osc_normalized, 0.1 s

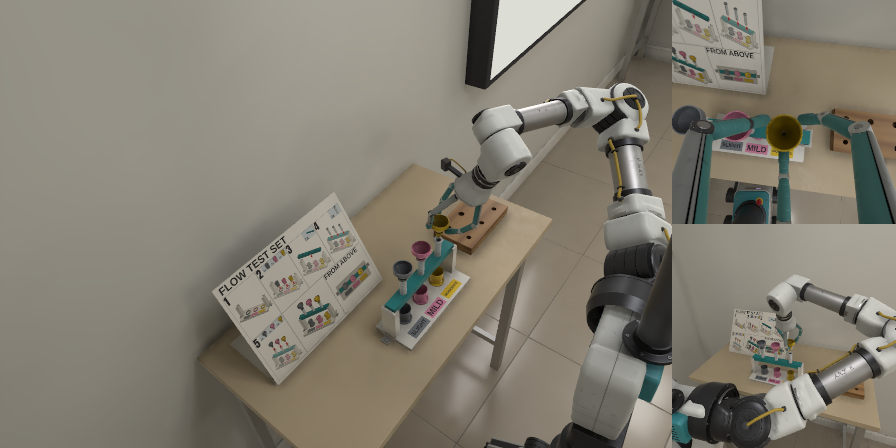R 485 -197 241, 48 1 -88, -42 -88 -24, 43, tips 0 -28 199, 24 14 200, -25 14 199. Base. Camera 107 629 1133, 47 -54 -69, -82 -57 -11

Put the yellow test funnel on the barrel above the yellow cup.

[0.002, -0.005, -0.027, -0.009, 0.011, 0.001, 0.56, 0.000, 0.000, 0.000, 0.000, 0.000, 0.000, 0.000, 0.000, 0.000, 0.000, 0.000, 0.000]
